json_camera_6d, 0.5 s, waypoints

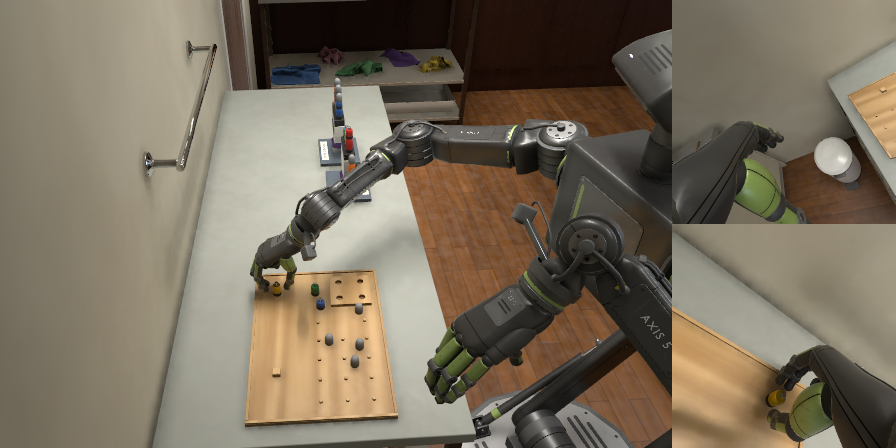R -134 135 1322, 1 79 62, -100 -1 4, 31, tips 14 24 125, 23 70 125, 6 70 125, -10 41 66, -21 39 59. L 179 186 761, 1 79 61, 96 -18 21, 96, tips 15 12 123, 21 -106 124, 4 -106 125, -13 -107 122, -28 -104 102. Base. Camera 949, -1 -79 -61
{"right": {"position": [-0.134, 0.135, 1.322], "rotation": [-0.036, 0.617, -0.786, -0.999, -0.013, 0.035], "gripper": 0.031, "thumb": [0.014, 0.024, 0.125], "index": [0.023, 0.070, 0.125], "middle": [0.006, 0.070, 0.125], "ring": [-0.010, 0.041, 0.066], "little": [-0.021, 0.039, 0.059]}, "left": {"position": [0.179, 0.186, 0.761], "rotation": [-0.278, -0.583, 0.764, 0.961, -0.180, 0.212], "gripper": 0.096, "thumb": [0.015, 0.012, 0.123], "index": [0.021, -0.106, 0.124], "middle": [0.004, -0.106, 0.125], "ring": [-0.013, -0.107, 0.122], "little": [-0.028, -0.104, 0.102]}, "base": [0.000, 0.000, 0.000]}

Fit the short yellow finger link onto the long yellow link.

{"right": {"position": [-0.134, 0.136, 1.323], "rotation": [-0.036, 0.617, -0.786, -0.999, -0.014, 0.035], "gripper": 0.020, "thumb": [0.015, 0.030, 0.125], "index": [0.023, 0.065, 0.125], "middle": [0.006, 0.065, 0.125], "ring": [-0.010, 0.041, 0.066], "little": [-0.021, 0.039, 0.060]}, "left": {"position": [0.179, 0.186, 0.761], "rotation": [-0.278, -0.582, 0.764, 0.961, -0.179, 0.213], "gripper": 0.096, "thumb": [0.015, 0.012, 0.123], "index": [0.021, -0.106, 0.124], "middle": [0.004, -0.106, 0.125], "ring": [-0.013, -0.107, 0.122], "little": [-0.028, -0.104, 0.102]}, "base": [0.000, 0.000, 0.000]}
